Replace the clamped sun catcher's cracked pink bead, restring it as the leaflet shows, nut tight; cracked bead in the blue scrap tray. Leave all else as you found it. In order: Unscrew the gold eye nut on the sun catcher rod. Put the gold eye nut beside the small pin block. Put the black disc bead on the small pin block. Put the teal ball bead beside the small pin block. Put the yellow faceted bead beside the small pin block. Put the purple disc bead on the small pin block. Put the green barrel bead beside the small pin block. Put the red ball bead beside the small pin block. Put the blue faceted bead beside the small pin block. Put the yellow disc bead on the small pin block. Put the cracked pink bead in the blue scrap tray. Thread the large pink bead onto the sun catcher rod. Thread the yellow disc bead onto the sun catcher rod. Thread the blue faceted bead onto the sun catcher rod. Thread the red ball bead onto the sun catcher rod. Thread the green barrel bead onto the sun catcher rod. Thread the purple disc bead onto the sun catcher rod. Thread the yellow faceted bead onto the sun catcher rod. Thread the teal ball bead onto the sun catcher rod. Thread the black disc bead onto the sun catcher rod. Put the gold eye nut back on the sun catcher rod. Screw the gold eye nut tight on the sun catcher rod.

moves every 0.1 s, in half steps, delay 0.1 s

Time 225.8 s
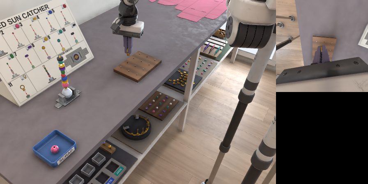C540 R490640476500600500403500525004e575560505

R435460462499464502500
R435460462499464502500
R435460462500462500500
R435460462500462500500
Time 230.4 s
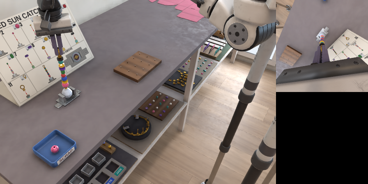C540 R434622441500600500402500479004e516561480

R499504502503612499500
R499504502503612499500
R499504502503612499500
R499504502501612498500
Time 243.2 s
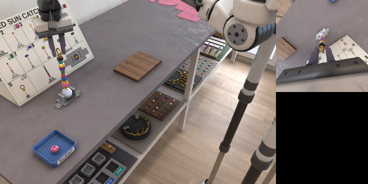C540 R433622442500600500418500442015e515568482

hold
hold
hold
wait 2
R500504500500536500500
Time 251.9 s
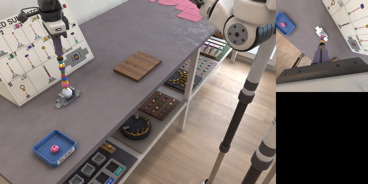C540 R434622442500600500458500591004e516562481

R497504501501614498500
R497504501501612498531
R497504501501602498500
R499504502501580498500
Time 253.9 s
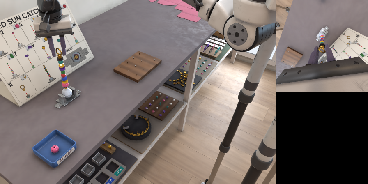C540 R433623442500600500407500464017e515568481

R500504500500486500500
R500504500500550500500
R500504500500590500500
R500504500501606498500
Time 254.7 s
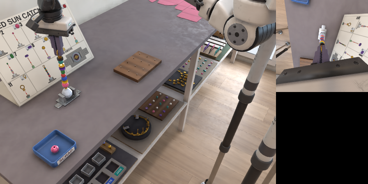C540 R433622442500600500405500530004e515566481

R500504500501614498500
R500504500503612499500
R500504500501612498500
R500504500501614498500
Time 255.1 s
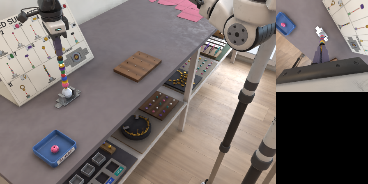C540 R433622442500600500458500591004e516562481

R499504502501614498500
R499504502501612498530
R500504500501602498500
R500504500501580498500
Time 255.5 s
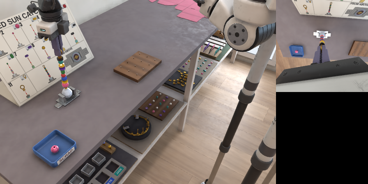C540 R433622442499600500539500592004e516559480

R500504500501516498500
R499504502501452498500
R499504502498412499500
R499504502498396499500
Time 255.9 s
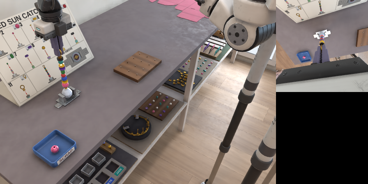C540 R433622442500600500552500586004e516558479

R500504500501390498500
R500502500500390500500
R501498498498390499500
R500500500500390500500
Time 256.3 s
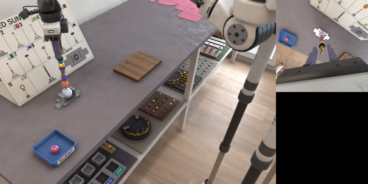C540 R433623442500600500474500597034e516562480

R500500500500390500500
R500500500500390500500
R500500500498390499500
R500500500498388499466
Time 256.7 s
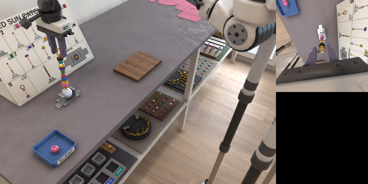C540 R433623442500600500411500545034e515565481

R500500500500388500500
R500500500500392500500
R500500500500402500500
R500500500500418500500
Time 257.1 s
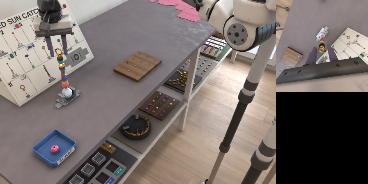C540 R433623442500600500407500464034e515568481

R500500500500450500500
hold
hold
hold
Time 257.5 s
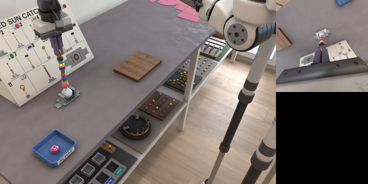C540 R433622442500600500428500431004e515569482

hold
hold
R501502498500528500500
R501502498500556500500
R501502498500568500500
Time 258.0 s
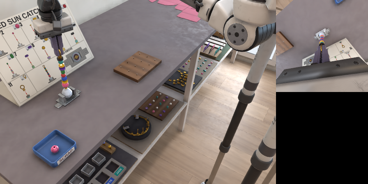C540 R433622442500600500419500442004e515569482

R501502498500568500500
R500502500500568500500
R501502498501566498500
R501502498500552500500
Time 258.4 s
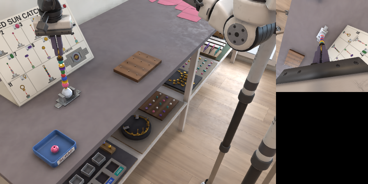C540 R433622442500600500401500488004e515567481

R501502498500534500500
R501502498500526500500
R501502498500524500500
R501502498500524500500
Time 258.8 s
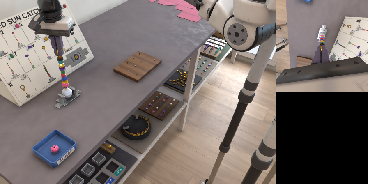C540 R433622442500600500401500513004e515566481

R501502498501524498500
R500502500501524498500
R498502499500524500500
R498502499500524500500
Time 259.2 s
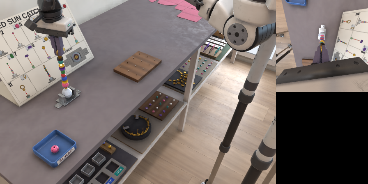C540 R434622442500600500404500530004e515566481

R499502497500524500500
R500500500500500500500
hold
hold
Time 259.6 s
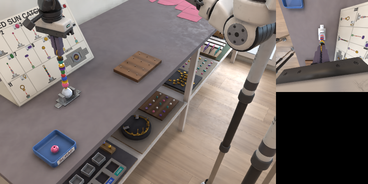C540 R434622442500600500407500536004e515565481

hold
hold
R500500500500498500527
hold
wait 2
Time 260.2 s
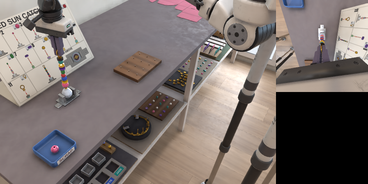C540 R434622442500600500407500536012e516565481

hold
hold
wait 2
R500488500
R500472500
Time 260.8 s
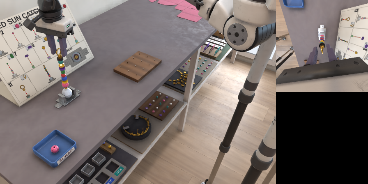C540 R434622442500600500406500535031e516565481

R501452503
R504440506500500500511
R515444519
R524458535500500500526
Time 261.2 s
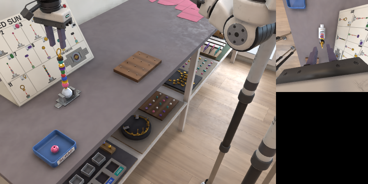C540 R434613443500600500406500535031e516561481

R536470552
R543480560500500500524
R539486555
R532488544499500497503
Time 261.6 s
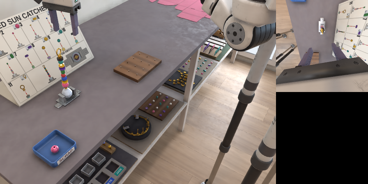C540 R441606453499600500406499535067e525557487

R522492528
R513496517500500500500
R506498508
hold
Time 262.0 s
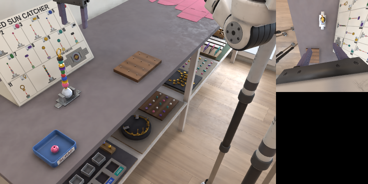C540 R446604460500600500406500535070e531556491

hold
hold
hold
hold
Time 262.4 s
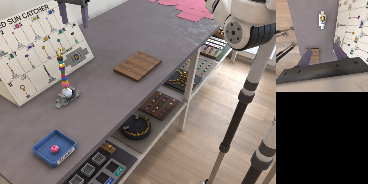C540 R447604460500600500406500535070e531556491

hold
hold
hold
hold
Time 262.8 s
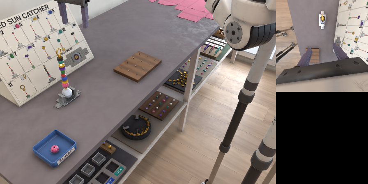C540 R447604460500600500406500535070e531556491

done
